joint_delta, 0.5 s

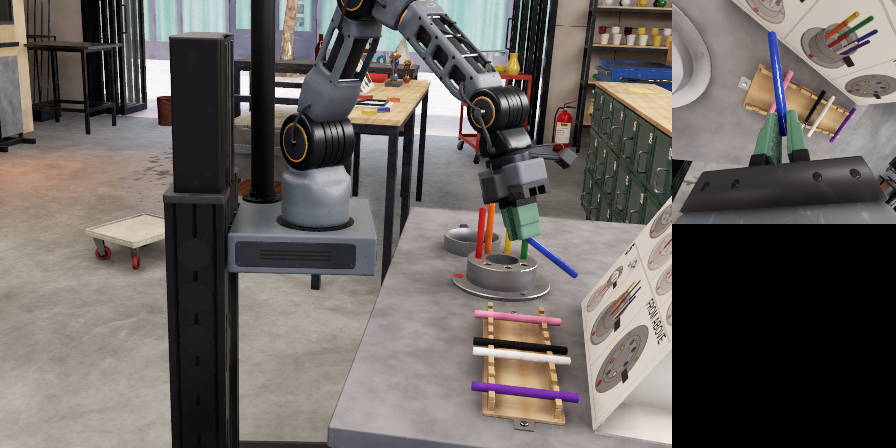R joints 51 20 107 3 34 99, 379 -381 1007, 24 -25 -94, 43 -84 33, 11. Torso joints 507. Base. Camera 60 -1481 1330, 3 96 -28, 100 -2 3

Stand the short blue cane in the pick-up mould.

R383479502249569630489 B500500500
